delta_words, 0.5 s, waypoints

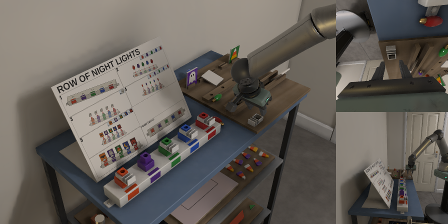R 293 774 1033, 34 87 36, -72 0 69, 40. Base. Camera 1703, 0 61 80, 100 0 0

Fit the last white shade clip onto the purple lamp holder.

R right 7 down 40 away 8 ccw 1 B500500500
